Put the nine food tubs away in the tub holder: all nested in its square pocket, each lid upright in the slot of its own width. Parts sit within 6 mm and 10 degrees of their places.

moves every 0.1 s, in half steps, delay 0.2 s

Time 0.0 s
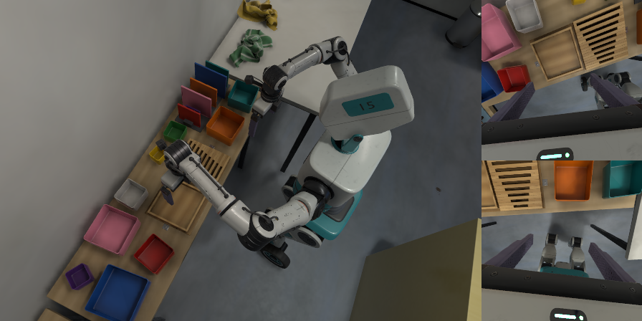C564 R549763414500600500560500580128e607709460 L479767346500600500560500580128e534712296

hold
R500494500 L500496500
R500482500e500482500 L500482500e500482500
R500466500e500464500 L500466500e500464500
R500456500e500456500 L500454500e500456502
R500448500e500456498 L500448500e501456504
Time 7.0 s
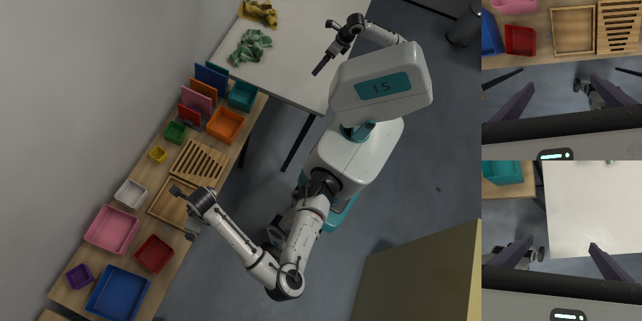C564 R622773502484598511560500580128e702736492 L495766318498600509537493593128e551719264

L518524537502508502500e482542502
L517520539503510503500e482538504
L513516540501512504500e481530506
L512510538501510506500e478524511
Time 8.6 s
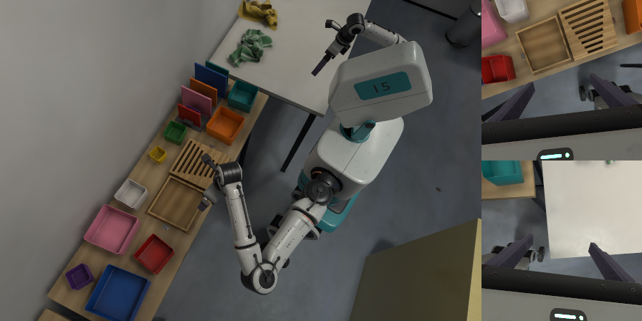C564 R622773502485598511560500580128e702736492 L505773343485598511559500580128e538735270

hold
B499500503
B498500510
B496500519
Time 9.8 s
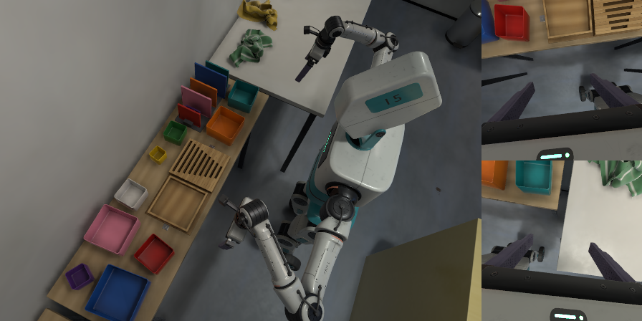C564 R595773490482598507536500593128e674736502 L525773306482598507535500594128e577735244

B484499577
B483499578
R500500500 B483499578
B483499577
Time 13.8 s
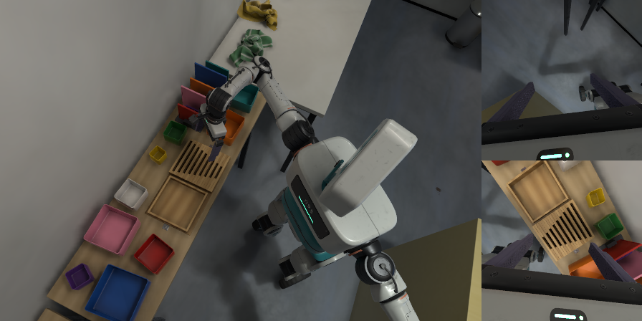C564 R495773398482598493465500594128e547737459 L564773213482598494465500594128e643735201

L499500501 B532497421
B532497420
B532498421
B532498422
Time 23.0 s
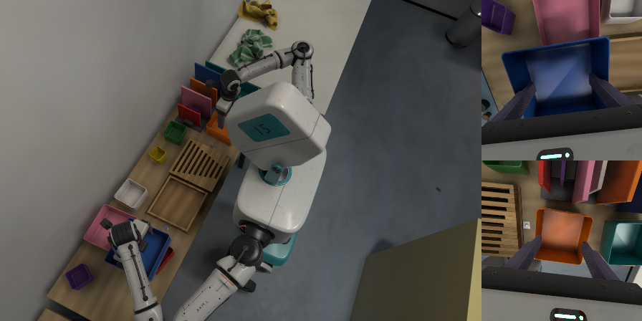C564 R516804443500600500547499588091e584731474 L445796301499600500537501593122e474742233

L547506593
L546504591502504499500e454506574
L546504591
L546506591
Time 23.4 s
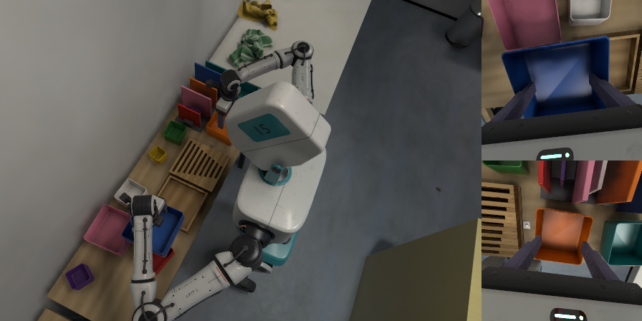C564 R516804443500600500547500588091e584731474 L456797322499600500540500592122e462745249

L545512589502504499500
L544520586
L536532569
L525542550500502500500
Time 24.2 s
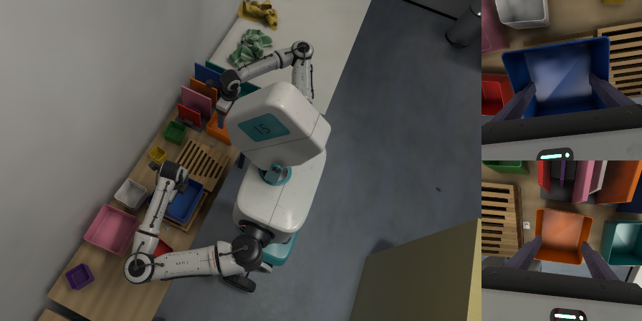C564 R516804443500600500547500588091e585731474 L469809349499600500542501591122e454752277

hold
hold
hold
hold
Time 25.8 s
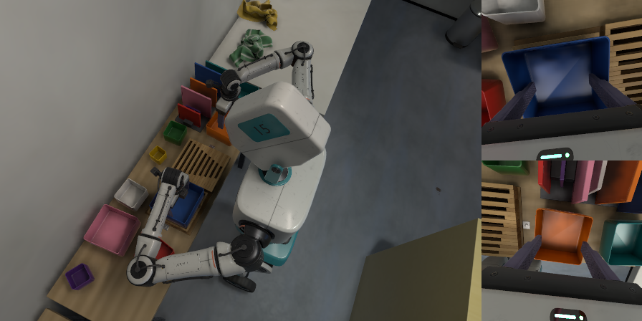C564 R516804443500600500547500588091e585731474 L470820349500600501542499591122e456757275

L500500500
L500500500499500498492
hold
hold
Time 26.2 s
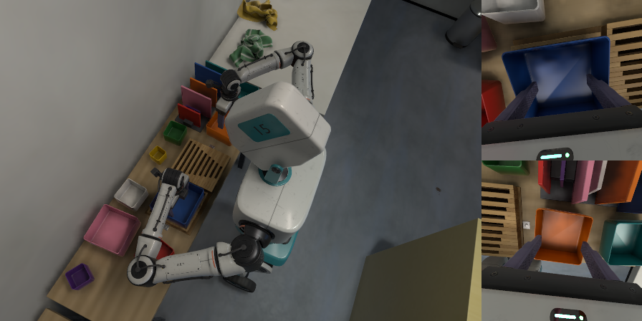C564 R516804443500600500547500588091e585731474 L470820349500600501542499591112e456757275

hold
hold
hold
hold
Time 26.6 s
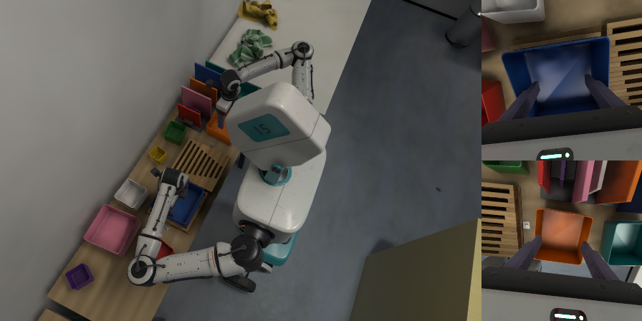C564 R516804443500600500547500588091e585731474 L470820349500600501542499591104e456757275

L500486500
L500468500
L500448500
L500434500
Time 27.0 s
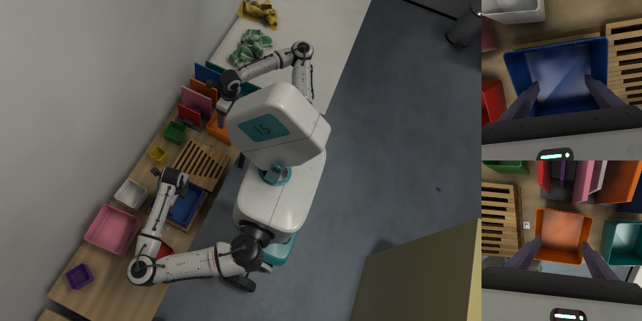C564 R516804443500600500547500588091e585731474 L470817349500600501542499591104e455756275

L497434499
L491446495500500500500
L473468484
L451488474
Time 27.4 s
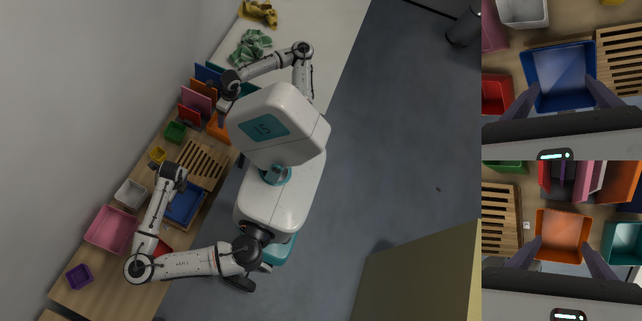C564 R516804443500600500547500588091e585731474 L469803349500600501542499591104e454749276

L431500465500498500500
L415502458
L409504454500498500500
L408504452498496501500
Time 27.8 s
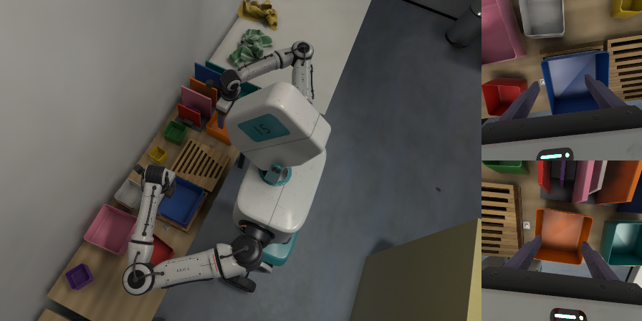C564 R516804443500600500547500588091e585731474 L454802341500600501541499591104e456748267

L405504451e508490470
L405502451e506484475
L405502451501498502500
L409502454501496502500
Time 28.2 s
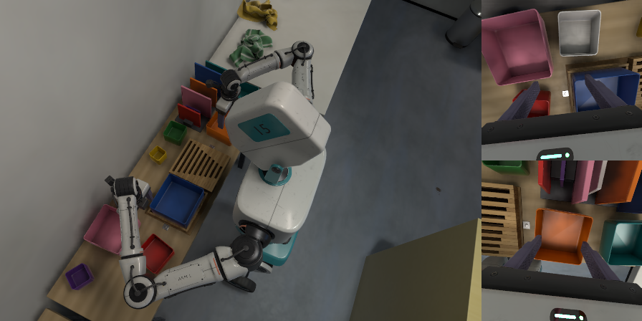C564 R516804443500600500547500588091e585731474 L433803330501600500540499592104e457746260

L417502459
L429502464498498501500
L447502476
L467500485499498503500
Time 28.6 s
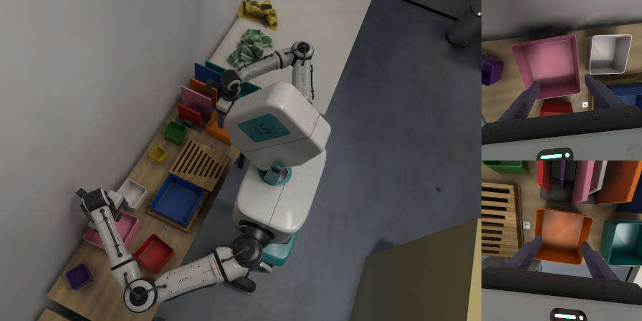C564 R516804443500600500547500588091e585731474 L415803320501600501538499593104e457745259

L483500492
hold
hold
hold
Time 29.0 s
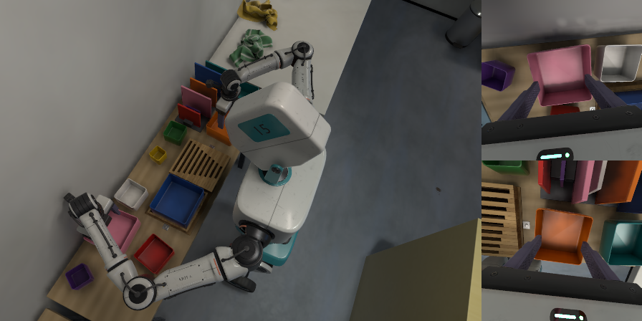C564 R516804443500600500547500588091e585731474 L410803318500600500537499593104e457745260

L503514501
L503528501
L503542501
L500550500
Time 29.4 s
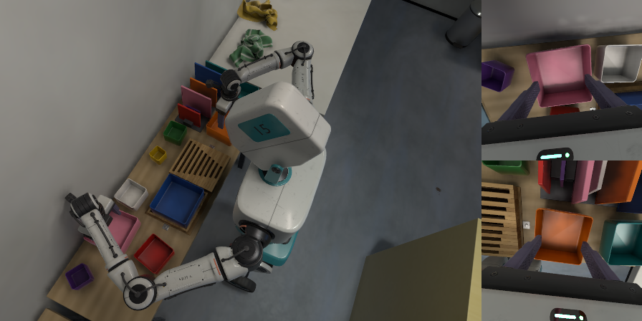C564 R516804443500600500547500588091e585731474 L411806319500600500537500593104e457746260

L500546500
L500534500500500500524
L500518500
hold
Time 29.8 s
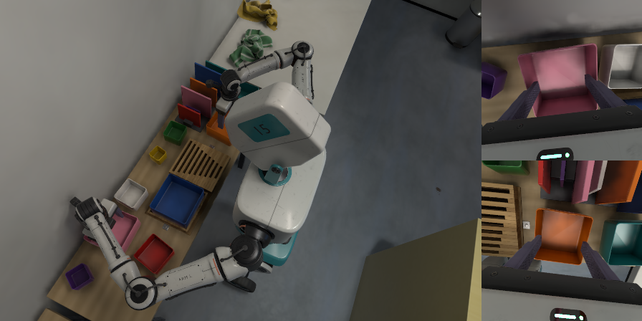C564 R516804443500600500547500588091e585731474 L411816319500600500537500593104e458750260

L501502502
hold
hold
hold
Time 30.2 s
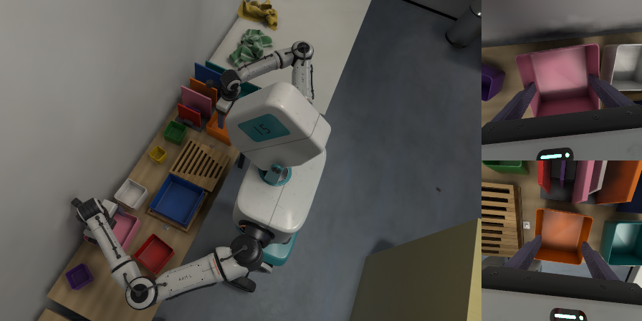C564 R516804443500600500547500588091e585731474 L411817319500600500537500593121e458751260

hold
hold
hold
L500486500
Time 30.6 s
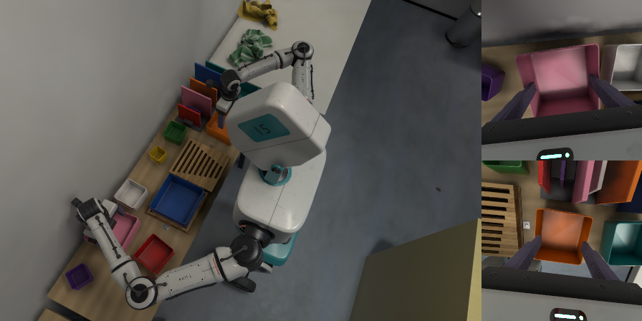C564 R516804443500600500547500588091e585731474 L411817319500600500537500593121e458751260

L500468500
L500442500
L505424502e497464497
L520412511
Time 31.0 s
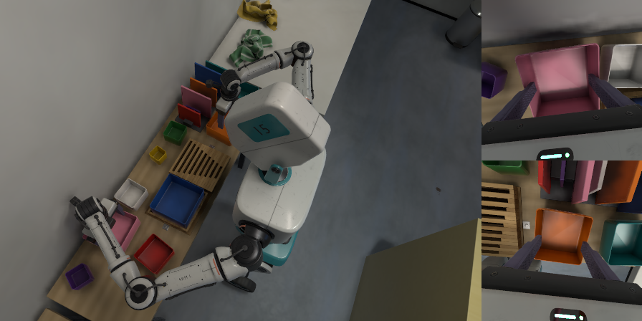C564 R516804443500600500547500588091e585731474 L411810319500600500537500593121e458748260

L540412521
L563434533500502500500
L583460541500504500500
L592478548
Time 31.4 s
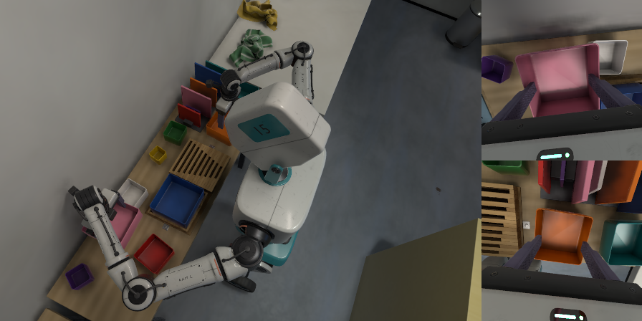C564 R516804443500600500547500588091e585731474 L420792323500600500538500593121e457742260

L598490550499502498500e495492513
L598496552e493480519
L598496552501504497500e491482528
L598496550e490490535
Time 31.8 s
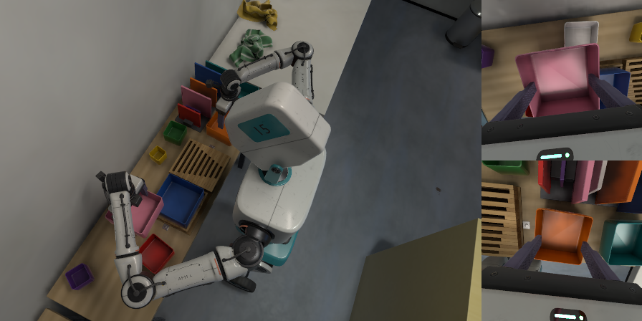C564 R516804443500600500547500588091e585731474 L441789334499600500539501592121e456739263

L596496551
L587498546501502497500
L575502538501504497500e493490543
L553506529e496478530
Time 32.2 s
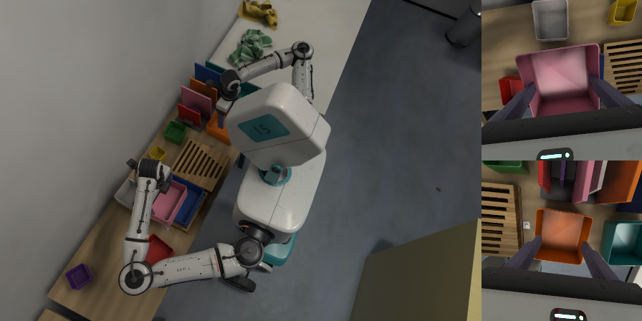C564 R516804443500600500547500588091e585731474 L461789345500600500541500591121e454738272

L532510518e498484521
L517506508
hold
hold
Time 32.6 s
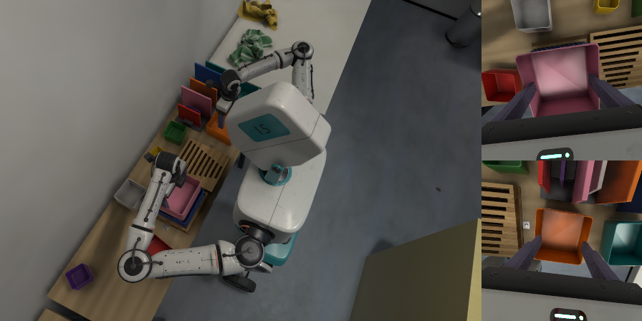C564 R516804443500600500547500588091e585731474 L469790349500600500542500591121e453735277

L500500500
hold
hold
hold
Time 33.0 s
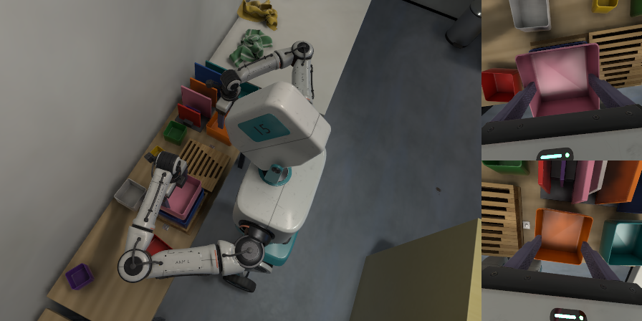C564 R516804443500600500547500588091e585731474 L470790349501600500542500591121e453735277

hold
hold
hold
L500510500
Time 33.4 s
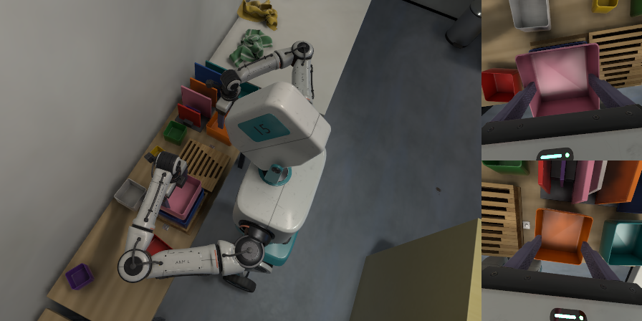C564 R516804443500600500547500588091e585731474 L470790349501600500542499591121e453735277

L500524500
L500538500498500501500
L500550500
L502560499
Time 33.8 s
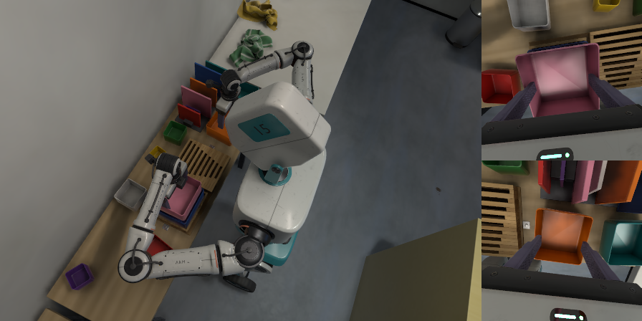C564 R516804443500600500547500588091e585731474 L469795349500600500542500591121e453738277

L502566499
L500558500
L500544500
L500530500
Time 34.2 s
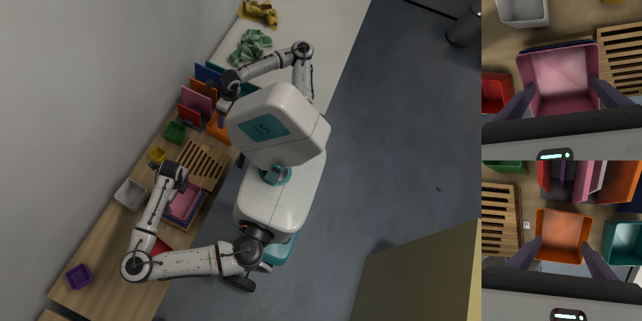C564 R516804443500600500547500588091e585731474 L470809349500600499542500591121e453745276

L500522500500500500490
L500510500501500502490
L500502500500500500490
L500500500500500500500
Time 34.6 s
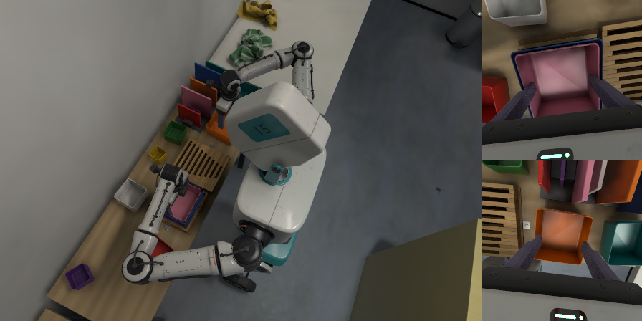C564 R516804443500600500547500588091e585731474 L469814349500600500542500591121e454747276

L500500500500500500490
L500500500500500500492
hold
hold
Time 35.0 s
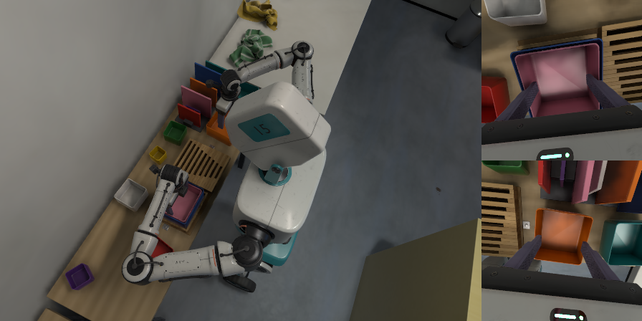C564 R516804443500600500547500588091e585731474 L469814349500600500542500591111e454747276

hold
hold
hold
R501512497498502501500 L500486500
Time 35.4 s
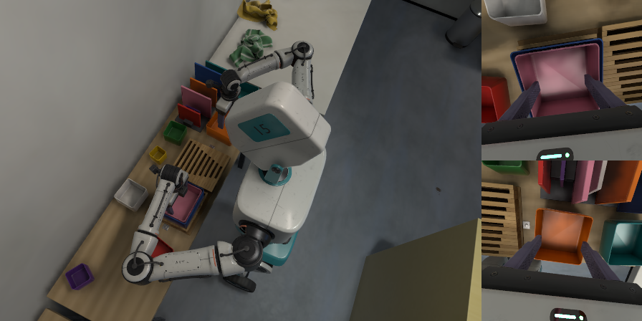C564 R516804443500600500547500588091e585731474 L469814349500600500542500591103e454747276

R500528496 L500472500
R500542496500502500500 L500456500
R499550498 L499446498e497468499
R500546500 L496452486500502500500e500468485
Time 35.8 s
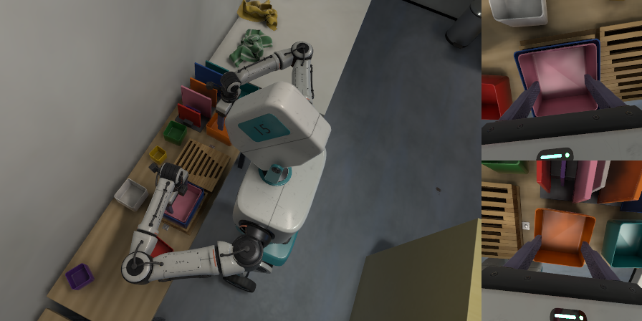C564 R516810442500600500548500588091e584732474 L469808349500600500542500591103e453745276

R500534500500500500524 L491466471500504500500
R500518500 L484484450500504500500
R500506500 L476498432500508500500
L471506417500510500500
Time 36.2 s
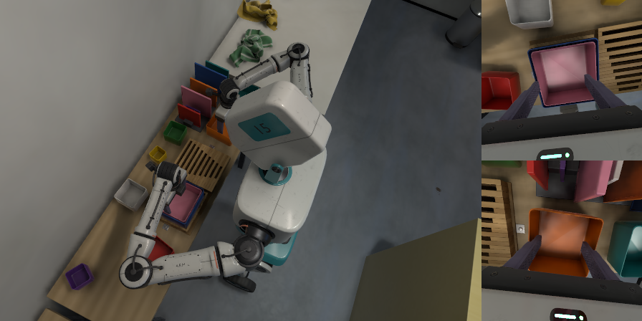C564 R516818442500600500548500587092e582733474 L467801343500600500544500590103e454740269

L469506409498510501500
L468506407497510499500
L468506407497510499500
L468506407500510500500
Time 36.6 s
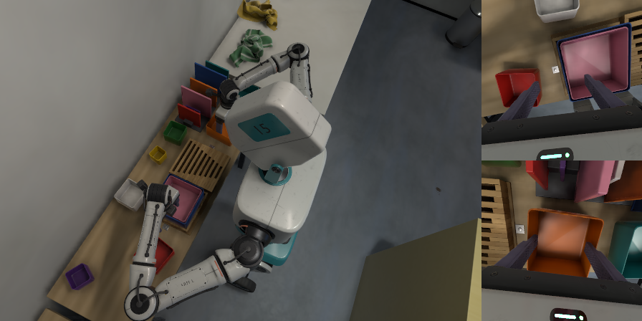C564 R516818442500600500549500587108e582733474 L461802323500600500551500586103e462741248

L470506410500510500500
L473510422498508501500
L477512436498506501463
L484514455498504501500
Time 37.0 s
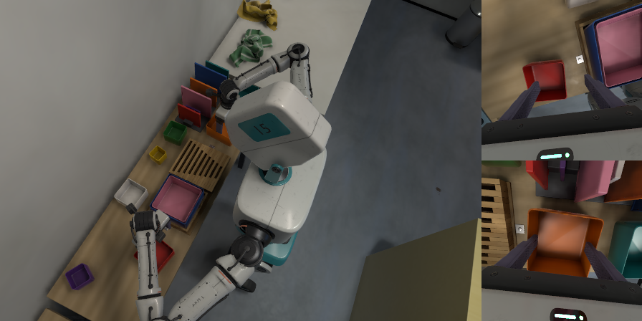C564 R516818442500600500548500587108e582733474 L454804304500600501557499582103e475740231

L490516474498504501500
L495510489
L498502496
hold
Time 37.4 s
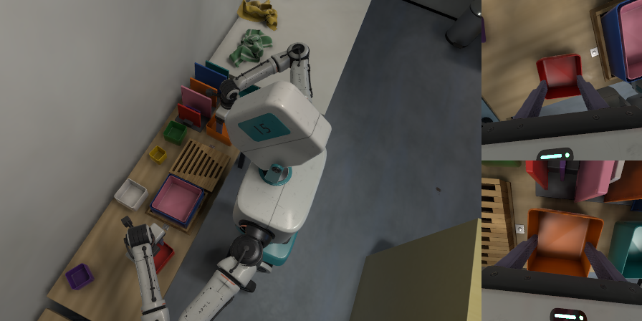C564 R516818442500600500548500587108e582733474 L452806297500600500560500580066e480740227

hold
hold
hold
hold
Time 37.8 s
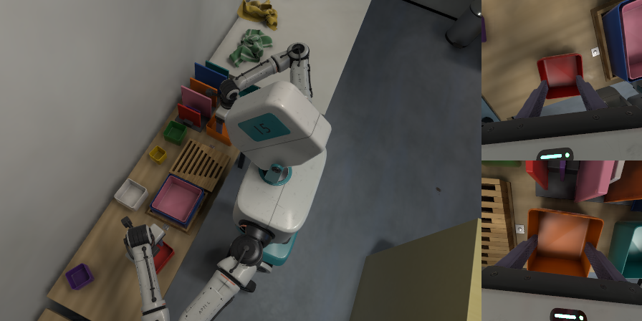C564 R516818442500600500548500587108e582733474 L452806297500600500560500580066e480740227

R500486500
R500470500
R499452498
R498436496
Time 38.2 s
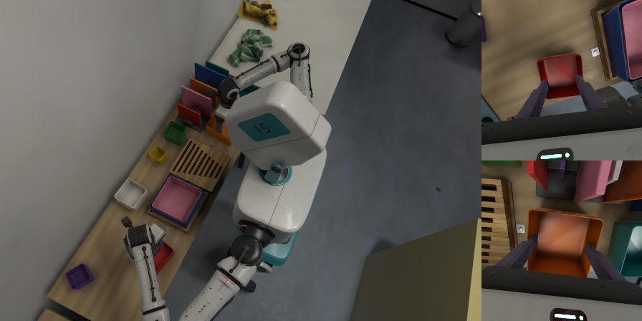C564 R516815442500600500549500587108e583733474 L452806297500600500560500580066e480740227

R492420486
R484416470
R474432448500498500500
R463454429e426458492
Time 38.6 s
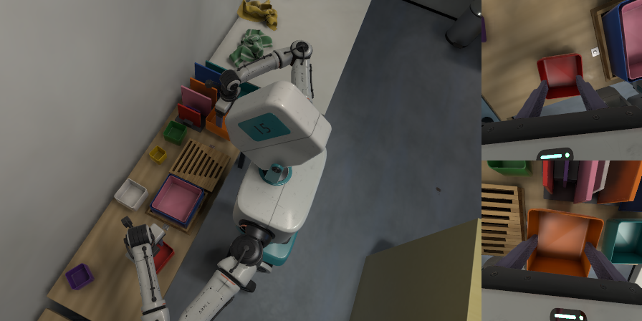C564 R515798439500600500549500587108e581729474 L452806297500600500560500580066e480740227

R456476419500498500500e409456484
R454490413500498500500
R455498411 L500500500
R454500409498498501500
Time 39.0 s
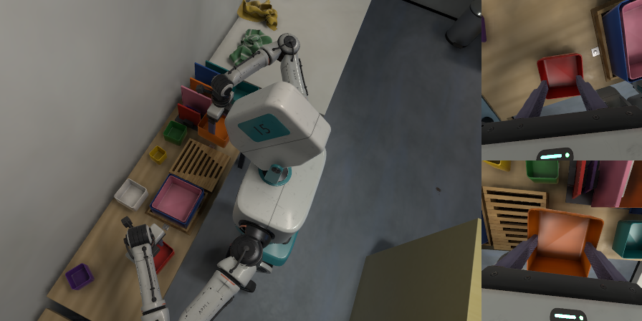C564 R506792421500600501547499588108e562720470 L452806297500600500560500580066e480741227

R454500409
R455498411498498501500e411478449
R453498412498496501500
R453498412
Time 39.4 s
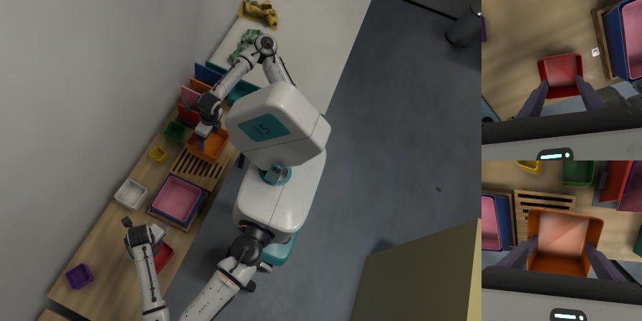C564 R496792401501600500546499589108e540715460 L452806297500600500560500580066e480741227

R455500411498498501500
R455500411
R455498411498498501500e436494423
R452498410e442494421 Le499492498
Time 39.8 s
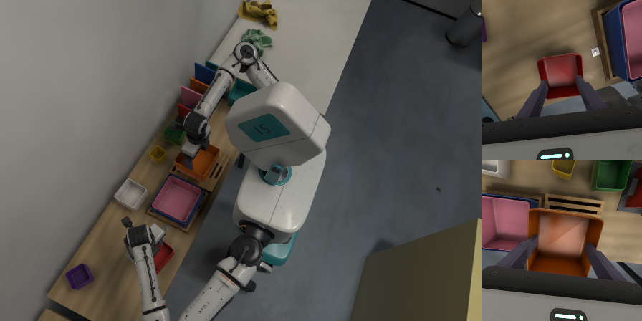C564 R486792381501600500545499590108e522714445 L452806297500600500560500580066e480741227

R453498412499498503500e447500419
R455498415e454506420
R459500424498498501500e465508428
R466500436
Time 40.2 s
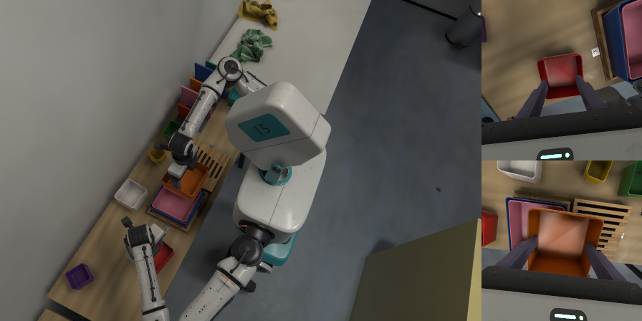C564 R475791361501600500543500590108e510714426 L452806297500600500560500580066e480740227

R475498454499498503500
R482498471
R492498486
hold
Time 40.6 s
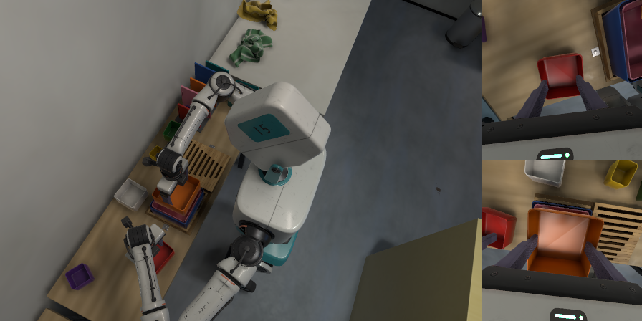C564 R470791350501600500542500591108e506715415 L452806297500600500560500580066e480740227

hold
hold
hold
R500500500
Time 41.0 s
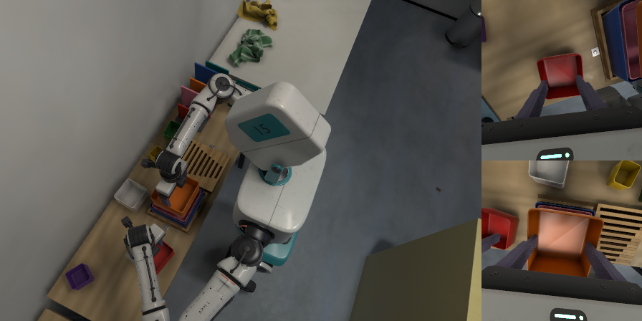C564 R469791349500600499542500591108e506715415 L452806297500600500560500580066e480740227

hold
hold
hold
hold
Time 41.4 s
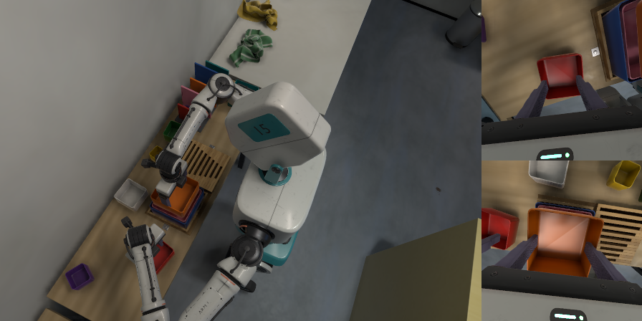C564 R469791349500600499542501591108e506715415 L452806297500600500560500580066e480740227

hold
R500510500
R500524500
R502538499
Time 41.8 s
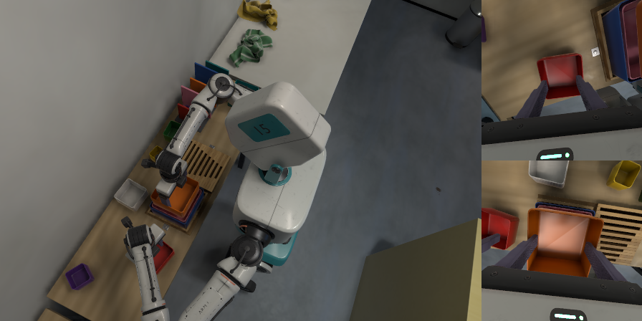C564 R469792349500600499542500591108e506716415 L452806297500600500560500580066e480740227

R500548500
R500558500
R500562500e492526493
R500554500
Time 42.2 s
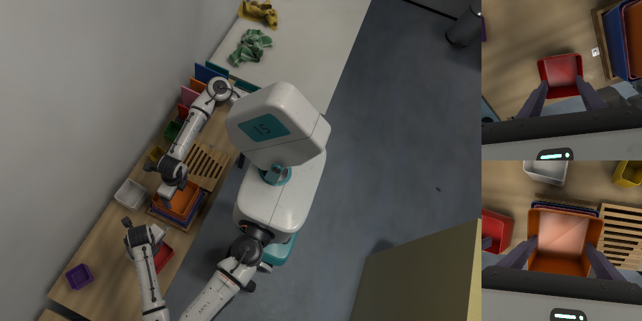C564 R469803349500600499542500591108e504722415 L452806297500600500560500580066e480740227

R500540500
R500530500
R500524500500500500490
R500510500500500500490
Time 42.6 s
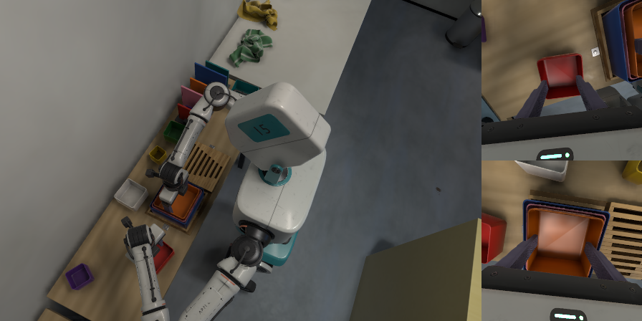C564 R470813349500600500542500591108e503726414 L452806297500600500560500580066e480740227

R500500500500500500490
hold
R500500500500500500491
hold
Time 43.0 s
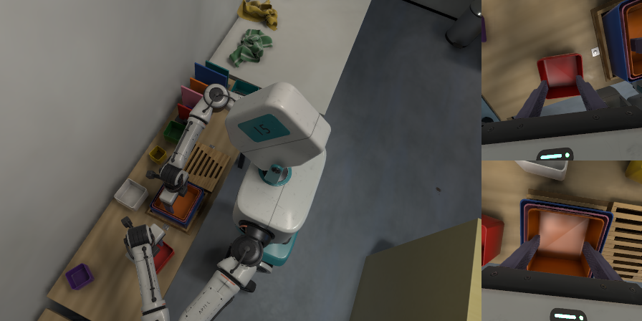C564 R469814349500600500542500591098e503727414 L452806297500600500560500580066e480740227

hold
hold
hold
hold
